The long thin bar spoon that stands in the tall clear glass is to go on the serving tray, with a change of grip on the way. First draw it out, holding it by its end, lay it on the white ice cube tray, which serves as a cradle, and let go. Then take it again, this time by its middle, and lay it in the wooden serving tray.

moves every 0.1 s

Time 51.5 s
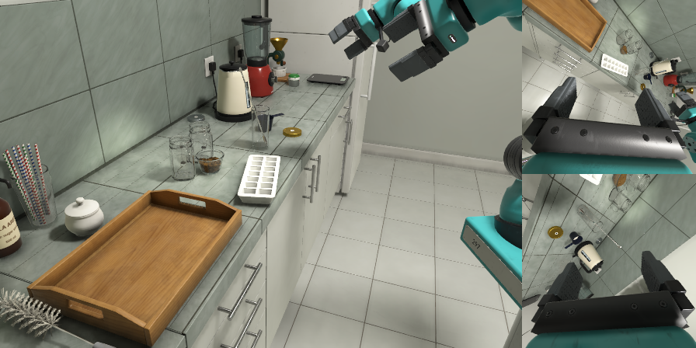C528 R554551549424563516442446440094 L555531428431561538507453588094

hold
R496502502
R489504504
R478508508503501498500
R469512512507503495500
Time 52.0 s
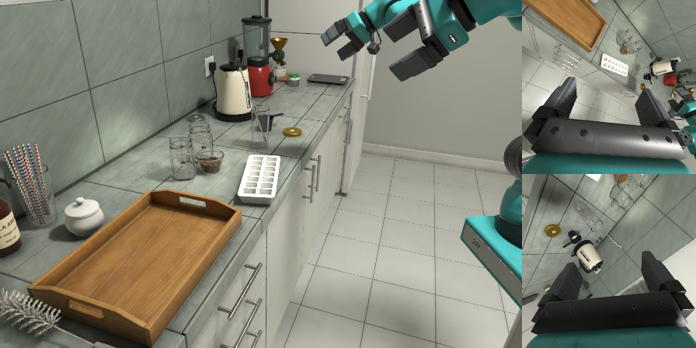C528 R547554551426564519440449438094 L555531428431561538507453588094

R463515515510504493500
R461515518512505492460
R459516518513506491460
R459516518513506490460
R459515517514505490460
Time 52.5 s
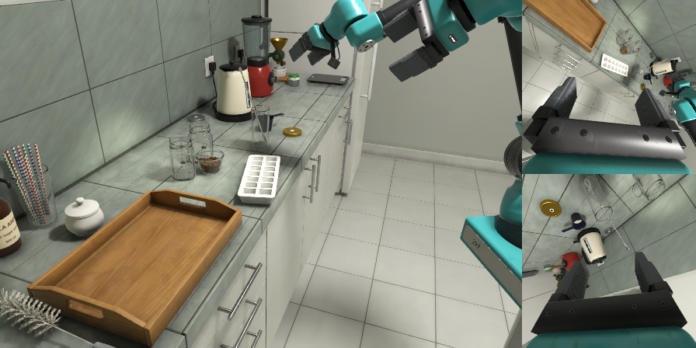C528 R525563560440569541427475436071 L556531428431561538507453588094

R458515517514505491500
R459515517514506491500
R459515518514506490500
R459515517513505490500
R459515516513505490500
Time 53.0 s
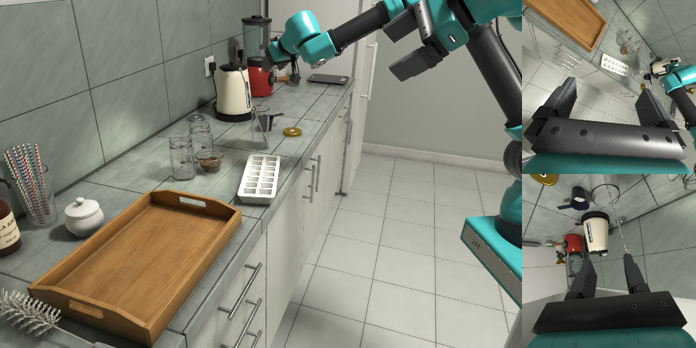C528 R502571570458565564419506441044 L556531428431561538507453588094

R461514516512505492500
R464514515510504493500
R471511512507503495500
R479508508
R489503505501500500500
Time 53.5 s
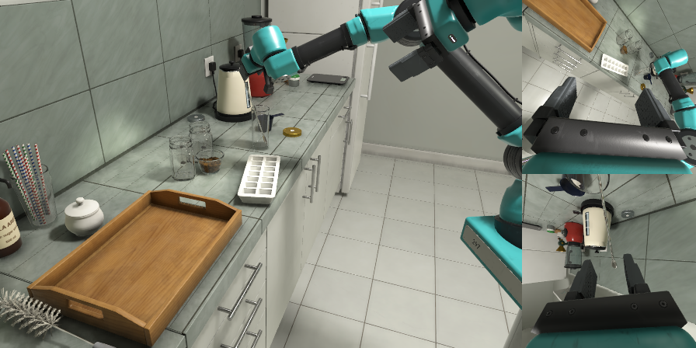C528 R486577576468559574417520448044 L555531428431561538507453588094

R495501502
hold
R500500499
hold
hold
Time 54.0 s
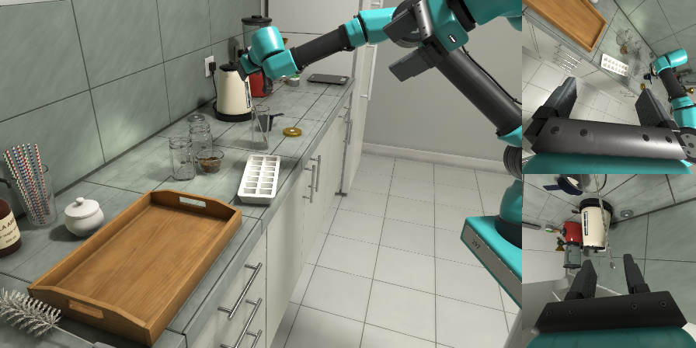C528 R485577576467559574417520447044 L555531428431561538507453588094

R498503505
R496508510
R493513516
R491515519501500500500
R491516520
